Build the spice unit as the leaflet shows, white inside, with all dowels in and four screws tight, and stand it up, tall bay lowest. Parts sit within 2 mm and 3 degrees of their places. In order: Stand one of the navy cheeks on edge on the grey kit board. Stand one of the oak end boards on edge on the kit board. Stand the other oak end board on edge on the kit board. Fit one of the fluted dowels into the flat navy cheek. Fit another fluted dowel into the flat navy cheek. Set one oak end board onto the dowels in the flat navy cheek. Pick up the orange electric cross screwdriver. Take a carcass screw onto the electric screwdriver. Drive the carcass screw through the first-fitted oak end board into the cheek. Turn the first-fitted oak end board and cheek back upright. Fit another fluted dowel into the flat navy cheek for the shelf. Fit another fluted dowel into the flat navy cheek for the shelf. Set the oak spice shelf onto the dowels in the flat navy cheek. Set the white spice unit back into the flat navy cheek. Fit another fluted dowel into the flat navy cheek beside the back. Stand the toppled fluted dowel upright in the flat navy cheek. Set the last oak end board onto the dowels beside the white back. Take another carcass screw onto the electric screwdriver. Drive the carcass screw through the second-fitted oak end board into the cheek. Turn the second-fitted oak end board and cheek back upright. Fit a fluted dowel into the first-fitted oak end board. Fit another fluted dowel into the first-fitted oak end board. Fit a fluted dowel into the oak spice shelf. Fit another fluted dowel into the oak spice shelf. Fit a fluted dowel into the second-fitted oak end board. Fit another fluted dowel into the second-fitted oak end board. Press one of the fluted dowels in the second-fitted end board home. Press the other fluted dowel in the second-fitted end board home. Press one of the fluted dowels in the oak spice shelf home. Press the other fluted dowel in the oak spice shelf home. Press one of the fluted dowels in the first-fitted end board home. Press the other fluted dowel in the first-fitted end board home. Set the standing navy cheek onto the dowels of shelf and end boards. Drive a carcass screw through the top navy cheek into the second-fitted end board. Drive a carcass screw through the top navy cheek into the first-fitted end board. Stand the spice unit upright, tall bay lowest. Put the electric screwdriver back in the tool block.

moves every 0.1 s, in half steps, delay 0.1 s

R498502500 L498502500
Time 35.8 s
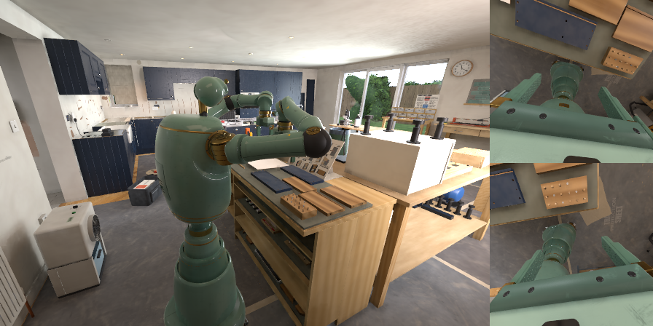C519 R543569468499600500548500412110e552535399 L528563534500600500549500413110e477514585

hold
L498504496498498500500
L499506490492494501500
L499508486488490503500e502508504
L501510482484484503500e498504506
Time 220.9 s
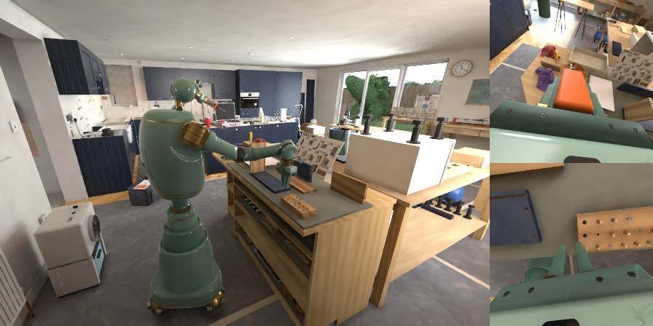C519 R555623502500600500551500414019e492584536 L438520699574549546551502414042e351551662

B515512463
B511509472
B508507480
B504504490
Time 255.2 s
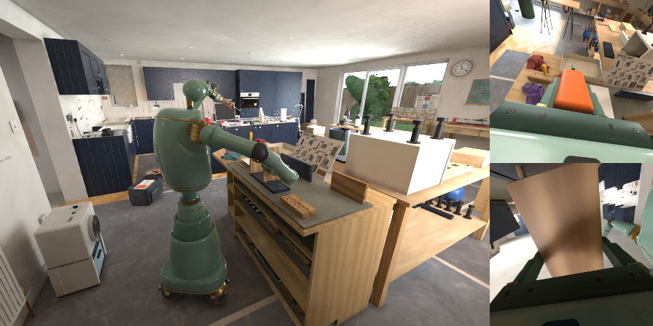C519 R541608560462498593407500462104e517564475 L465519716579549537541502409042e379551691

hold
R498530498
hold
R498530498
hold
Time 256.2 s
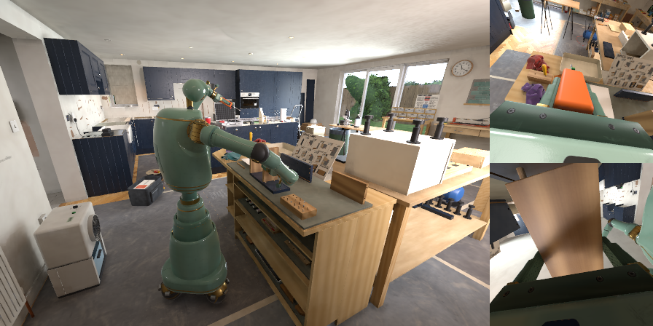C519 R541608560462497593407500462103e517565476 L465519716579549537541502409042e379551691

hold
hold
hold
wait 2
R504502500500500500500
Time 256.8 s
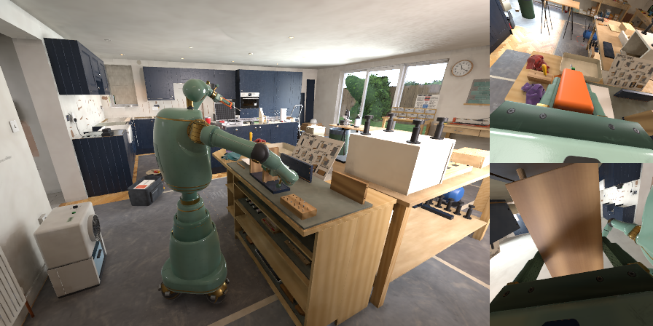C519 R541608560462497593407500462103e517565476 L465519716579549537541502409042e379551691

hold
hold
hold
R498502500
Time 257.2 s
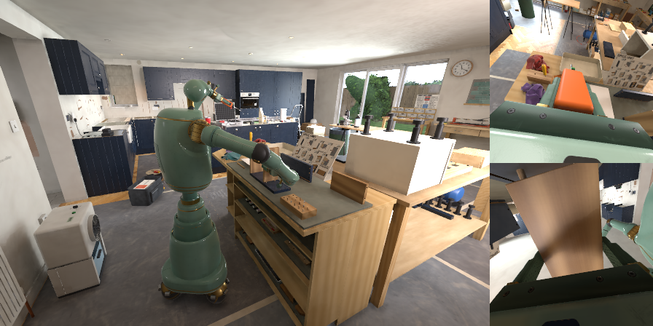C519 R541608560461497592408500461103e517565476 L466520716579549537541503409042e379551691

R498504500500502500514
hold
hold
hold
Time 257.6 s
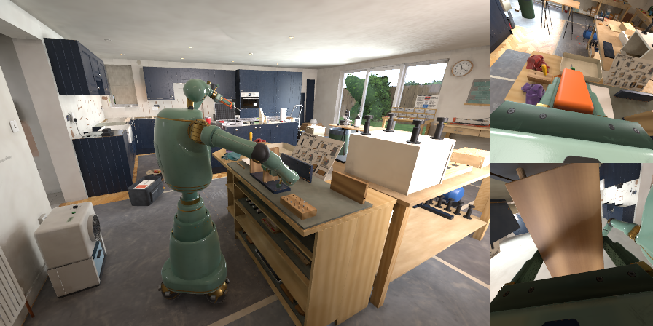C519 R541608560462497592408500462110e517565476 L466519716579549537541503409042e379551691

R500508494
R503518484496500500500
R504520474494500498500
R508500471
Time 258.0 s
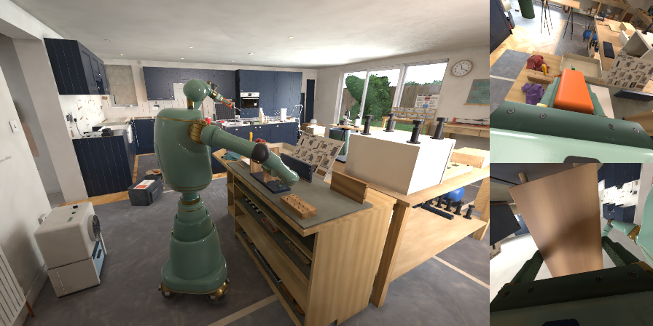C519 R542610558462498593407500462110e517565475 L466520716579549537541502409042e379551691

R510468475498500500500
R503430486
R498404498
R498396502
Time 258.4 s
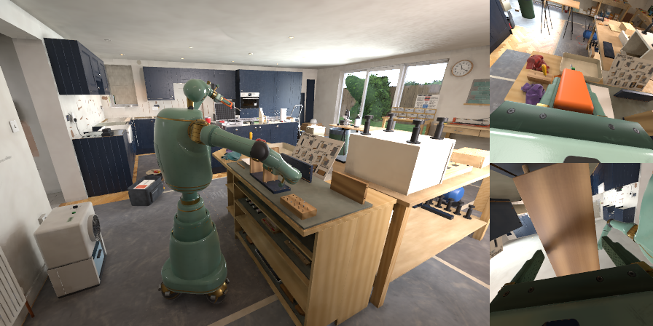C519 R543602554462500593407499462110e516560470 L466520716579549537541503409042e379551691

R498402502
R498412502494500498500
R496434506488498495500
R493470510479498490500
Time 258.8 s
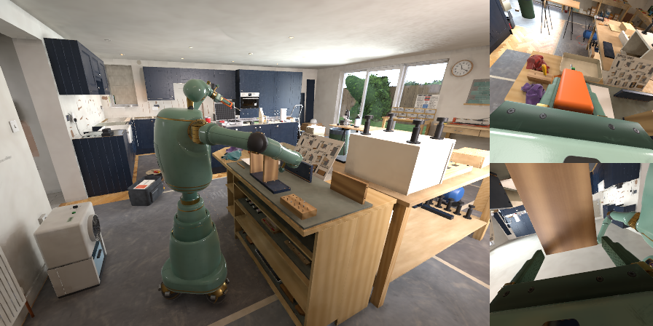C519 R543582554462501593407499462110e512548463 L466520716579549537541502409042e379551691

R493498512471500488460
R495508514467500486460
R495508512469500486460e503456508
R495510508475500488460e503456512
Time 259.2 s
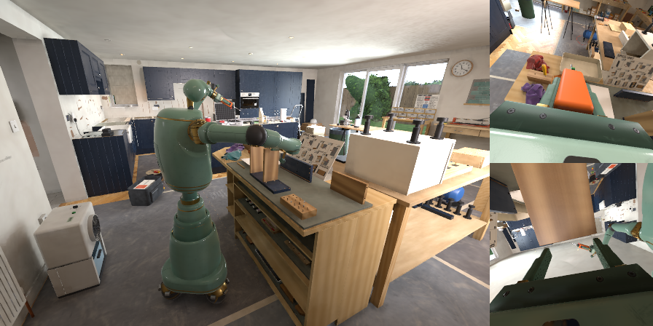C519 R542576557463523590408499462069e512541462 L466520716579549537541503409042e379551691

R498514504484500493460e501464514
R500518500492500497470
R500522498
R498526496
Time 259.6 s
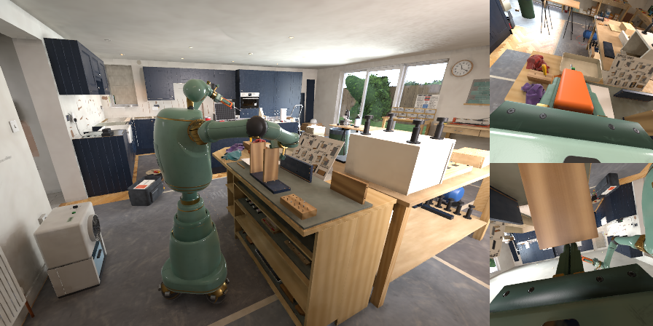C519 R541578559465537586407499462000e512533464 L466520716579549537541502409042e379551691

R498534496
R500540496
R500542496
R500544496
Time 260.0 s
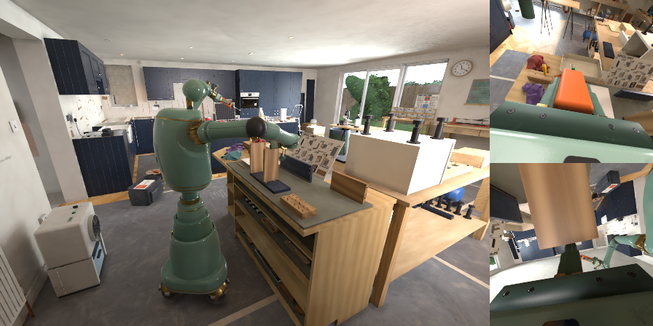C519 R541578559465535587407501462000e512535464 L465519716579549537541502409042e379551691

R500544496
R500544496
hold
R500544496
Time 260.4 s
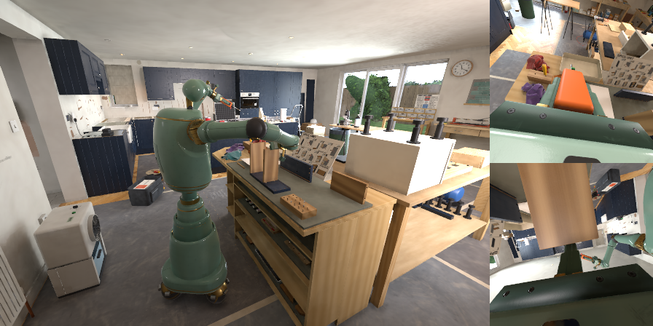C519 R541579559465533587407501462000e513535464 L465520716579549537541502409042e379551691

hold
R500544496
hold
hold
hold
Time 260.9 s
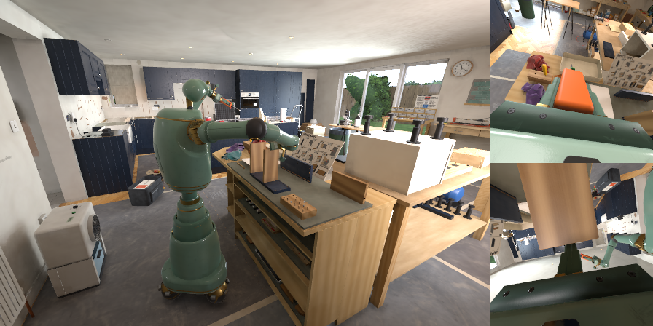C519 R541579559465533588407501462000e513536464 L465520716579549537541502409042e379551691

R500544496
hold
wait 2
R500544496
hold
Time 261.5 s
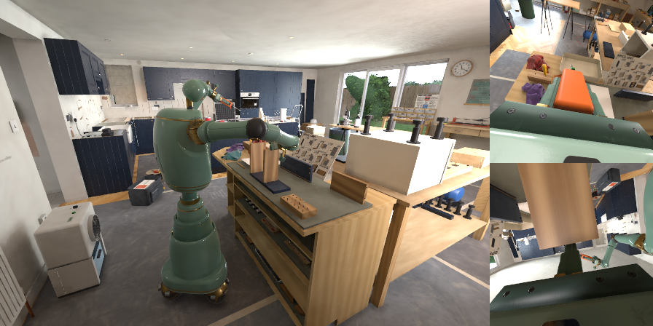C519 R541579559465533588407501462000e513536464 L465519716579549537541502409042e379551691

R500544496
hold
hold
hold
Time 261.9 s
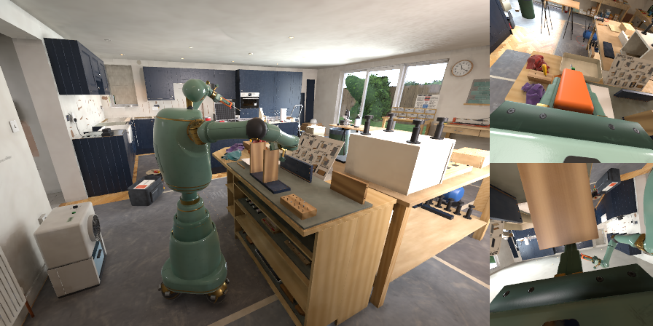C519 R541579559465533587407501462000e513536464 L465519716579549537541502409042e379551691

R500544496
hold
hold
R500546496
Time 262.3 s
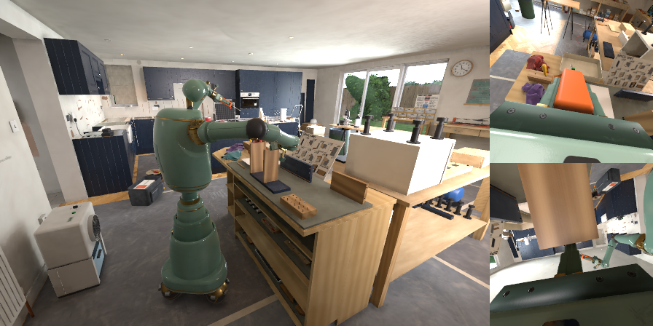C519 R541579559465533588407501462000e513536464 L465519716579549537541502409042e379551691

hold
hold
hold
hold
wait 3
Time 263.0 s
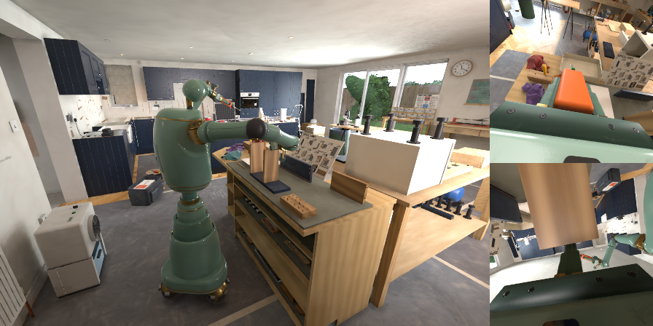C519 R541580559465533588407501462000e513536464 L465519716579549537541502409042e379551691

hold
hold
hold
hold
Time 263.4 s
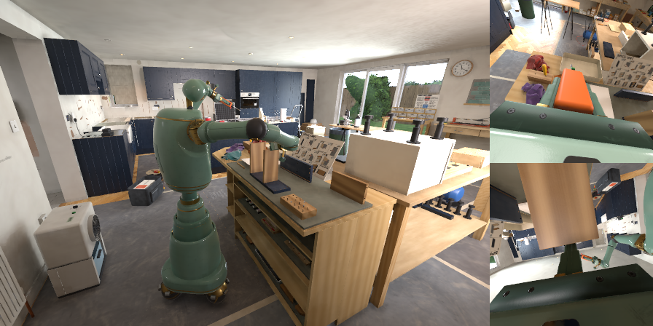C519 R541580559465533588407501462000e513536464 L465519716579549537541502409042e379551691

R500544496
hold
hold
hold
hold
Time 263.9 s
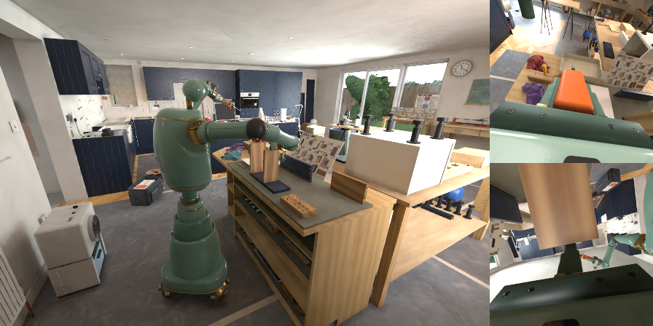C519 R541580559465533588407501462000e513536464 L465519716579549537541502409042e379551691

hold
R500546496
hold
hold
hold
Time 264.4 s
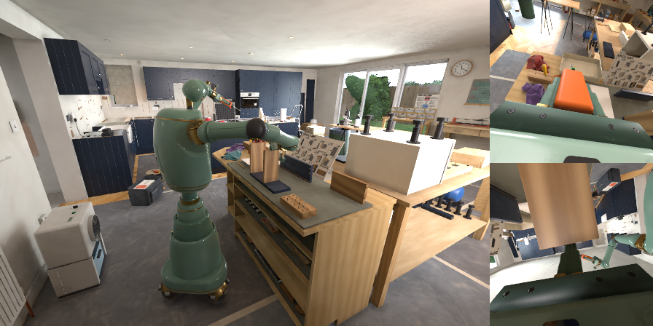C519 R541580559465533588407501462000e513536464 L465519716579549537541502409042e379551691

hold
hold
hold
hold
hold
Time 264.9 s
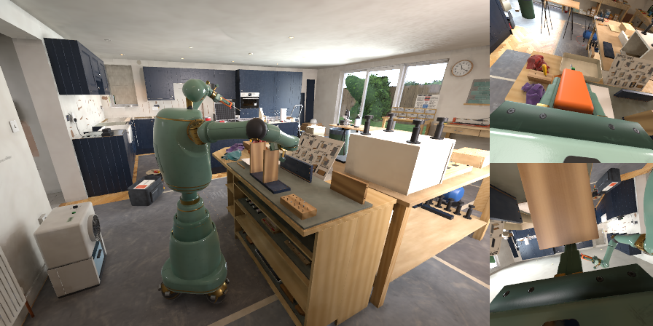C519 R541580559465533588407501462000e513536464 L465519716579549537541502409042e379551691

hold
hold
R500546498
hold
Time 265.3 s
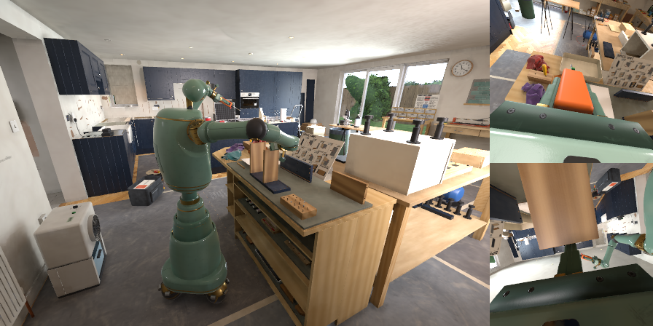C519 R541580559465533588407501462000e513536464 L465519716579549537541502409042e379551691

R500546496
hold
hold
hold
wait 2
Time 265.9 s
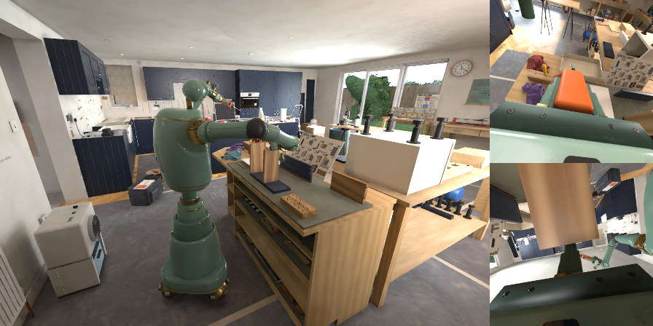C519 R541580559465533588407501462000e513536464 L465519716579549537541502409042e379551691

R500546496
hold
hold
hold
hold
